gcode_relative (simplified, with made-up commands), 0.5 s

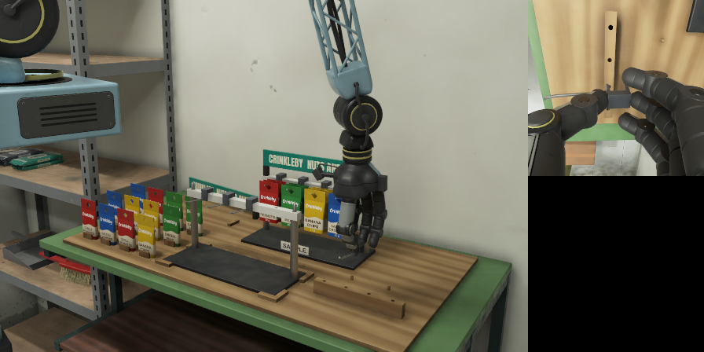R 674 -170 165, 7 1 -100, 96 29 7, 23, tips 0 -20 175, 30 15 176, 0 26 179, -30 15 176. Camera -186 -925 614, 60 75 -26, 78 -62 0

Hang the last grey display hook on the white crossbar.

G91 G1 X-19.9 Y89.3 Z65.7 A0.0 B0.0 C0.0 S7.7
